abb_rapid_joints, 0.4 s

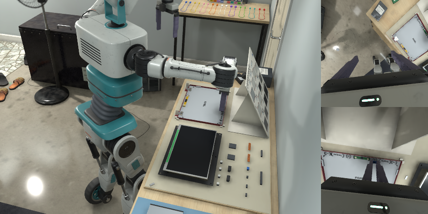R joints 90 59 -107 96 -91 74 -88, 465 -340 47, 0 0 -100, -82 -57 0, 13. L joints 117 27 -96 85 -67 98 -121, 475 118 313, 0 0 -100, 0 -100 0, 128. Torso joints 391. Base. Camera -660 -1162 1003, 53 62 -58, 77 -64 1
T_ROB_R: MoveAbsJ [90.3,59.4,-106.5,96.3,-91.4,73.9,-87.5], vmax, fine, tool0;
T_ROB_R: g_MoveTo 13.1;
T_ROB_L: MoveAbsJ [116.8,26.7,-96.2,85.3,-66.6,97.9,-121.0], vmax, fine, tool0;
T_ROB_L: g_MoveTo 128.0;
Set_torso [390.7];
Set_base [0.0,0.0,0.0];

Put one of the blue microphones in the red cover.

T_ROB_R: MoveAbsJ [89.7,59.5,-106.7,96.1,-92.0,73.2,-87.6], vmax, fine, tool0;
T_ROB_R: g_MoveTo 9.7;
Set_base [0.0,-0.1,0.0];
